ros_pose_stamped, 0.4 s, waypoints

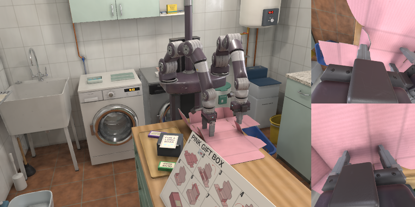R 451 -71 15, 0 0 -100, 100 1 0, 83. L 502 93 70, 0 1 -100, 1 -100 -1, 0. Base. Camera 1630 -613 746, -90 19 -39, 23 97 -6
right_pose: {position: {x: 0.4511, y: -0.0707, z: 0.0148}, orientation: {x: 0.704, y: 0.711, z: 0.000, w: 0.001}}
right_gripper: {position: 0.0834}
left_pose: {position: {x: 0.5024, y: 0.0928, z: 0.0703}, orientation: {x: -1.000, y: -0.005, z: 0.002, w: 0.005}}
left_gripper: {position: 0.0000}
base: {forward: 0.0000, left: 0.0000, turn_left: 0.000}

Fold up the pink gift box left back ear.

right_pose: {position: {x: 0.4511, y: -0.0705, z: 0.0049}, orientation: {x: 0.707, y: 0.707, z: 0.004, w: 0.005}}
right_gripper: {position: 0.0836}
left_pose: {position: {x: 0.5038, y: 0.0637, z: 0.0563}, orientation: {x: -1.000, y: -0.004, z: 0.002, w: 0.002}}
left_gripper: {position: 0.0005}
base: {forward: -0.0005, left: 0.0003, turn_left: 0.000}
